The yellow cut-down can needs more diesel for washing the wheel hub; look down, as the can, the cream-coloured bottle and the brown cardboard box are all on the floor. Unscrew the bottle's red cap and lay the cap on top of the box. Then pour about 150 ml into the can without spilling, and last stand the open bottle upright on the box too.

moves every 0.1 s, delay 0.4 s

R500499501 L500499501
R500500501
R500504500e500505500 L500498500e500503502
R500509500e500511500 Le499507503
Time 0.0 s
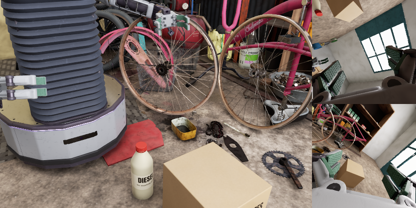C529 R430566389597507525526459412112e315548454 L517556513526506404596488525112e413523603

R500513501e500515500 Le499510504
R500513501e499516500 Le499510505
R500514501e500516500 Le499510505
R500512500e500514500 L500500501e499510504
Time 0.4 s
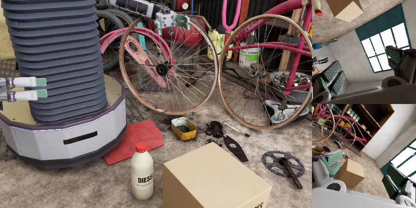C529 R430568389597507525526460412112e315548454 L517556513525506404596488525112e413524603

R500509500e500511500 Le500508502
R501504500e500506500
hold
R500499501
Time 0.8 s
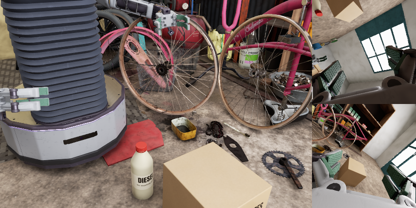C529 R430575389597507525526460412112e315555454 L517556513526507404596488525112e412528605

hold
hold
hold
L499503496503501497500e499505495
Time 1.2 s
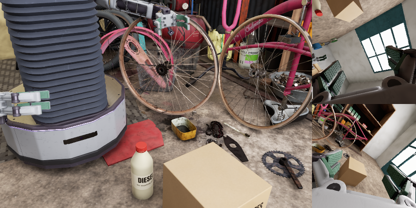C529 R430576389597507525526460412112e315558454 L517556513525506404596488525112e412530606

L497508490507503494500e500509492
L494515481512506489500e509507499
L491522473517509485500e520502509
L489525469520512482500
L488526468520514481500
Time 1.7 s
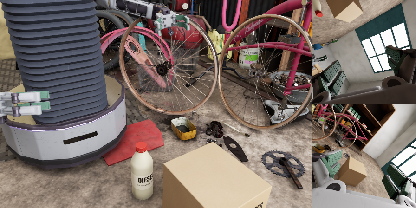C529 R430577389597507525526460412112e315558454 L517557513525508403596486524112e412531605

L488526468519515482500
L488526468519516482500
L488526468519518483500
L488526467518519483500
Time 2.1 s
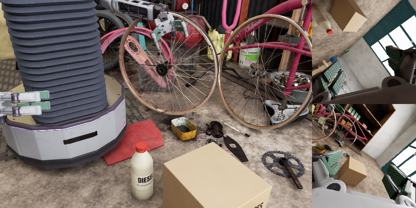C529 R430577389597507525526460412112e315558454 L513565502516526405593462506112e419533607

L488527467517519484500e553515487
L488527467517520484460e551517479
L489526467517520484460
L489526468516519485460
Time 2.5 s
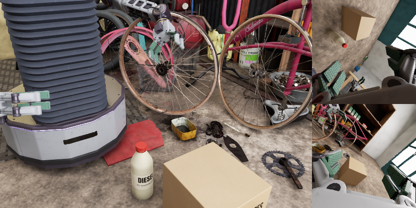C529 R430577389597507525526460412112e315558454 L508578487504549413576442471112e440534612

L489524470514518487460
L490522472513517488500
L491521473513517489500e528516459
L491521473513517490500e519518455
